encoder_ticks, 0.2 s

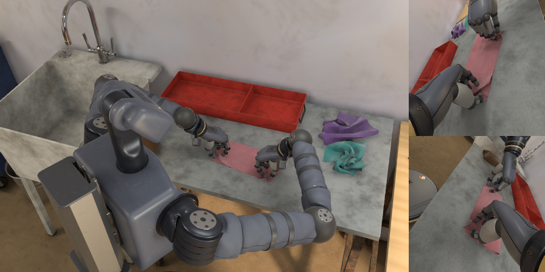R joints 70 25 -76 80 102 -73 -61, 514 -18 16, 1 -1 -100, -34 94 -2, 7, tips 15 31 124, 15 64 125, 6 43 73, -10 41 65, -22 40 58. L joints 72 62 -91 129 44 -56 52, 453 169 14, 1 0 -100, -89 46 -1, 9, tips 15 -30 122, 16 -64 123, 6 -43 72, -10 -40 64, -21 -39 57. Torso joints 608. Base. Camera -229 -694 1141, 43 59 -68, 77 -63 -6
2843,2327,1186,2961,3209,1219,1357,7,15,31,124,15,64,125,6,43,73,-10,41,65,-22,40,58,2871,2756,1009,3517,2544,1415,2640,9,15,-30,122,16,-64,123,6,-43,72,-10,-40,64,-21,-39,57,608,0,0,2048

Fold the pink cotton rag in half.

2842,2327,1185,2959,3209,1219,1355,8,16,31,124,16,63,125,6,44,72,-10,41,65,-21,40,58,2871,2756,1009,3517,2544,1415,2640,3,15,-28,123,15,-66,124,6,-44,71,-10,-40,63,-21,-39,58,608,0,0,2048
